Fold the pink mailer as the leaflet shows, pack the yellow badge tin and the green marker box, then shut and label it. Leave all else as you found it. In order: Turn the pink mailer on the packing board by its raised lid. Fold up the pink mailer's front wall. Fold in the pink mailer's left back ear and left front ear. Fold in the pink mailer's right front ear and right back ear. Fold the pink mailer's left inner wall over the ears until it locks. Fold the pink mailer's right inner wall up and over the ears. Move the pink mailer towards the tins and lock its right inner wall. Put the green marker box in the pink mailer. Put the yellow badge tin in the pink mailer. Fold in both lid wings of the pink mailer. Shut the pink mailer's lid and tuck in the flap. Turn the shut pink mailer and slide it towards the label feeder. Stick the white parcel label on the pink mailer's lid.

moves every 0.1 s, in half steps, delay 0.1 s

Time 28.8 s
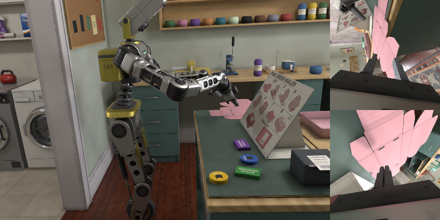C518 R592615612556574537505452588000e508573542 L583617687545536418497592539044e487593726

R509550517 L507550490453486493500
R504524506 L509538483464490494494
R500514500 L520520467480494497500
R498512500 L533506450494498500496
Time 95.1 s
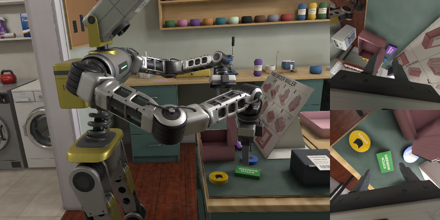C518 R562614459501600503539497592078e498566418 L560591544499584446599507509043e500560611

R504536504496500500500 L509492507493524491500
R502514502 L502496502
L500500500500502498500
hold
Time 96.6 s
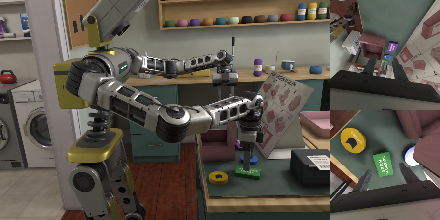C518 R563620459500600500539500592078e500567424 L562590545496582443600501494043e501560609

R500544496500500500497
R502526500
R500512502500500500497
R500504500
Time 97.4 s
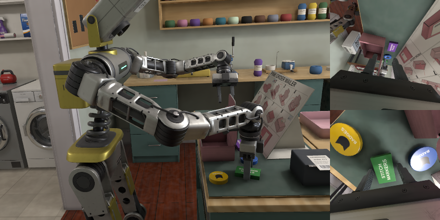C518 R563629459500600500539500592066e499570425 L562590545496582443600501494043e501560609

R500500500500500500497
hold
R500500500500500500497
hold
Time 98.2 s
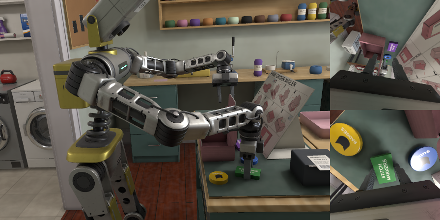C518 R563629459500600500539500592054e499570425 L562590545496582443600501494043e501560609

R500500500500500500497
hold
R500500500500500500497
hold
R500500500500500500497
hold
R500500500500500500497
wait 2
R495452490504498498500
R484408486509492493500e487470441
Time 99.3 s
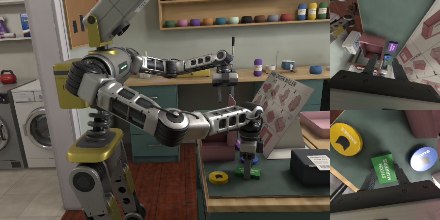C518 R563629459500600500539500592049e499570425 L562590545496582443600501494043e501560609

R455412493515482494500
R425440510520476500500
R410462542517474510500
R412478574510476517500
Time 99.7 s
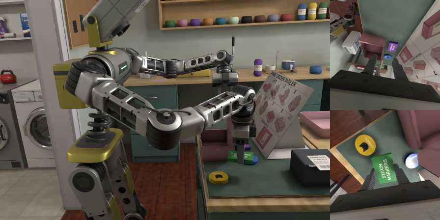C518 R554612458503599511528489595049e493567411 L562590545495582443600501494043e502560609

R441490601497480510500
R472496614488484499500
R494500613485488494500
R503502602487490493500
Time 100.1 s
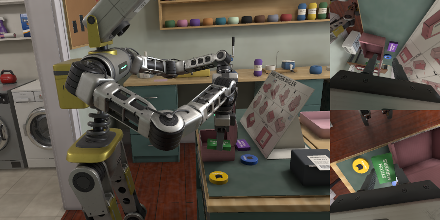C518 R541609478495599510513491599049e497569419 L562590545495582443600501494043e502560609

R505500586489492495500
R503500566491494495500e523484562
R502500538
R502500514
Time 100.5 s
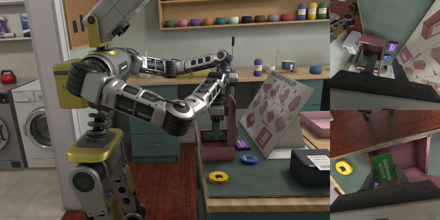C518 R541609497499600500507500600049e504567437 L562590545496582443600501494043e502560609

hold
hold
hold
R504532500500498500500
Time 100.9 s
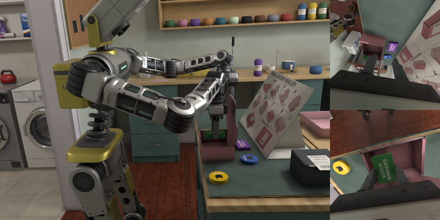C518 R541609499500600500507500600049e505566438 L562590545496582443600501494043e502560609

R506566499
R504578498
R502572500
R500552500
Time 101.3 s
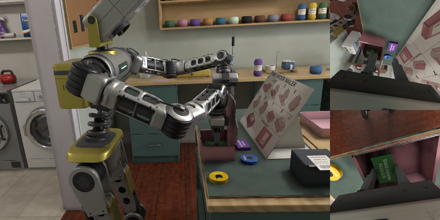C518 R542622499499600500506500600049e503571439 L562590545495582443600501494043e501560609

R498530500
hold
R500502500500500500508
hold
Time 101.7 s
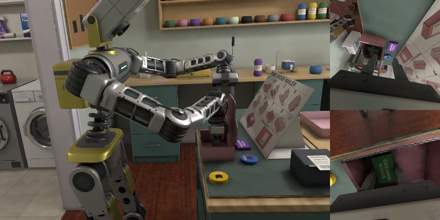C518 R542628499500600500506500600049e501574439 L562590545496582443600501494043e501560609

hold
hold
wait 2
R500444504
R500390502500498500514
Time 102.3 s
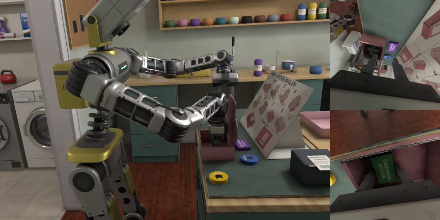C518 R542627499499600500506500600057e501574439 L562590545496582443600501494043e501560609

R498390480500492498500e517452476
R495422450500482500533e505462451
R490464409500470500500e485482419
R486502375500460500500e464496393
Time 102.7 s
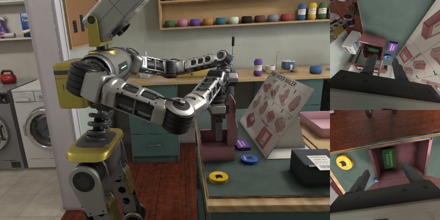C518 R542606492501600501495499600090e504565434 L562590545495582443600501494043e501560609

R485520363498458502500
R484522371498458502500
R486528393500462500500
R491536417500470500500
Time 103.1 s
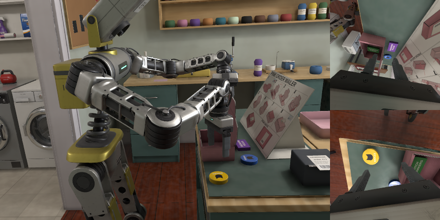C518 R538610463500600500465500594090e494565410 L562590545495582443600501494043e502560609

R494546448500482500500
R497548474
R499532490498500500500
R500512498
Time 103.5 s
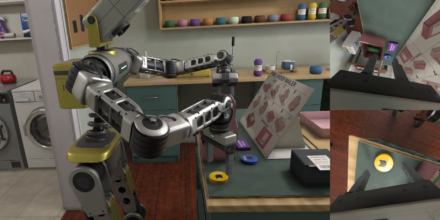C518 R537620453500600500454500589090e486567402 L562590545496582443600501494043e501560609

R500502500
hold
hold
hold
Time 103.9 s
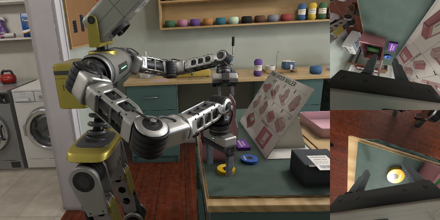C518 R537620453500600500455500589090e486567402 L562590545496582443600501494043e502560609

R524500534
R543500564
R532500551
R512500519
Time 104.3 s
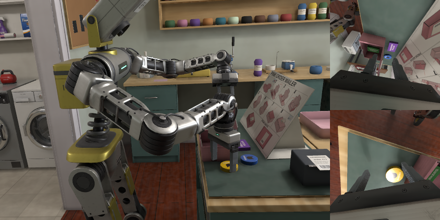C518 R543620461500600500455500589090e491568409 L562590545495582443600501494043e501560609

hold
hold
R500500502
hold
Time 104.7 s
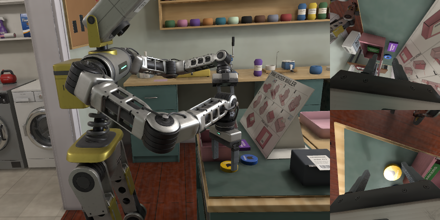C518 R543620462500600500455500589090e493568411 L562590545496582443600501494043e502560609

R500500502502496498500
R509498511513474491500
R516498520522452481500
R519498524525442475500e477500472
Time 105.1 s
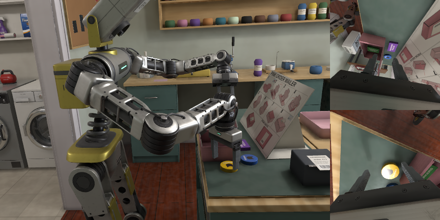C518 R545620464505600507443497582090e492568410 L562590545496582443600501494043e502560609

R517498526527440473500
R517498526527442475500
R517498524526446477500
R512498515515466486500
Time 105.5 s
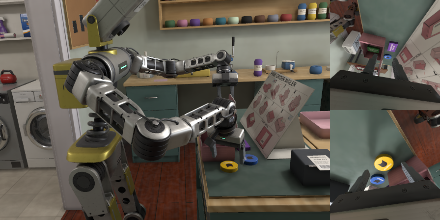C518 R548620470515594531413498549090e487569405 L562590545496582443600501494043e501560609

R504500504505486493500
hold
R500500500
hold
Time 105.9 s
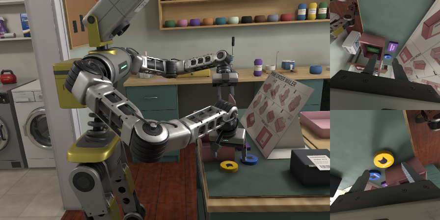C518 R550619471516591538408500539090e485571404 L562590545496582443600501494043e501560609

hold
R500522504500500500497
R501544508
R501542506
R502526504
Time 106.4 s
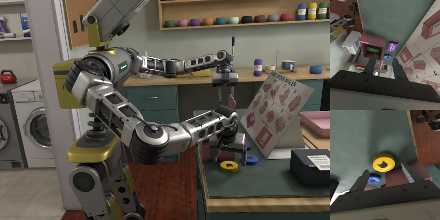C518 R550625472516591538408500539090e485572405 L562590545496582443600501494043e501560609

R500512502500500500497
hold
R500500500500500500497
hold
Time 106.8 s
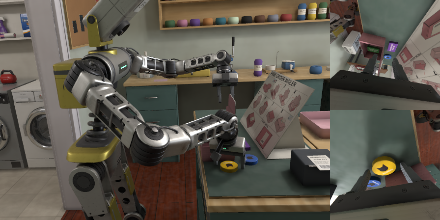C518 R550628473516591538408500539081e485574406 L562590545496582443600501494043e501560609

R500500500500500500497
hold
R500500500500500500497
hold
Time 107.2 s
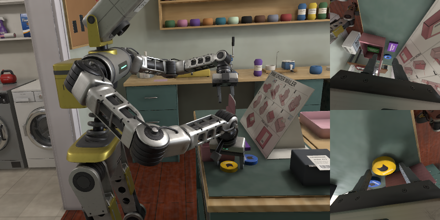C518 R550628472516591538408500539075e485574406 L562590545496582443600501494043e501560609

R500500500500500500497
hold
R500500500500500500497
hold
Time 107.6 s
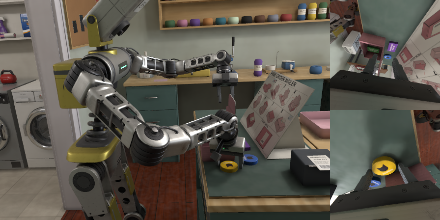C518 R550628472516591538408500539069e485574406 L562590545496582443600501494043e501560609

R500500500500500500497
hold
R500500500500500500497
hold
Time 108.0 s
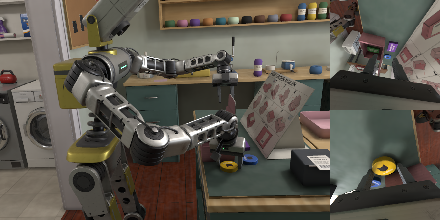C518 R550628472516591538408500539063e485574406 L562590545496582443600501494043e501560609

R500500500500500500497
hold
R500500500500500500497
hold
R500500500500500500497
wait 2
R487446506504498502500 L494500479
R471396515510492503500 L490500461500498500500
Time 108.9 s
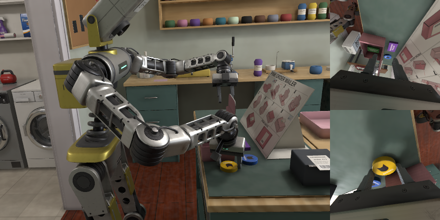C518 R550628472516591538408500539061e485574406 L562590545496582443600501494043e501560609

R452390543519476504497 L491500471
R438414577523464506500 L497500492
R449440606516458502500e536494536
R469462622506460499500e558494568
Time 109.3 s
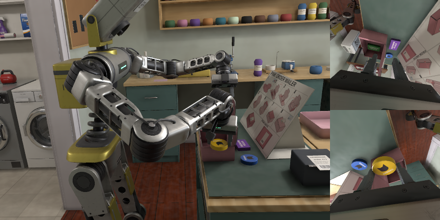C518 R540607482506586550403494523061e486570404 L560590540496582443600501495043e502561608

R497494621494476497500e566494591
R520520610483494494500
R526528590481502492500
R524524568485502494500
